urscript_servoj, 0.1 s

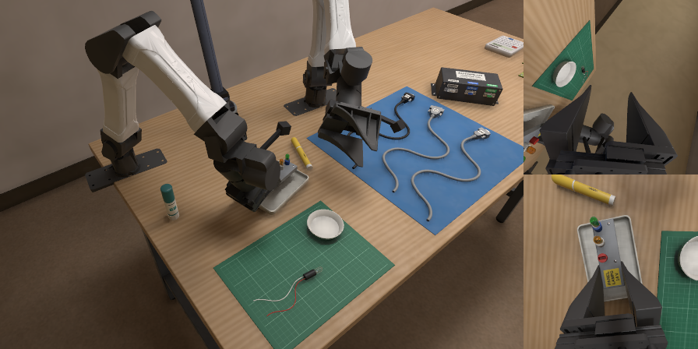R joints 29 18 111 43 63 101, 323 -18 46, -12 46 -88, 94 33 5, 33. L joints 22 -10 149 -34 74 -80, 447 137 148, 76 -60 -25, 34 4 94, 62. Camera 846 -346 673, -62 35 -70, 50 86 -1
servoj([0.5143, 0.3144, 1.9373, 0.7473, 1.0958, 1.7697]) # right
rq_move(142) # right
servoj([0.3875, -0.1713, 2.5979, -0.5962, 1.2955, -1.3934]) # left
rq_move(44) # left

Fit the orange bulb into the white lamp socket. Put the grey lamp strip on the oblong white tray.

servoj([0.5143, 0.3171, 1.9413, 0.7414, 1.0958, 1.7697]) # right
rq_move(176) # right
servoj([0.3875, -0.1714, 2.5970, -0.5952, 1.2955, -1.3934]) # left
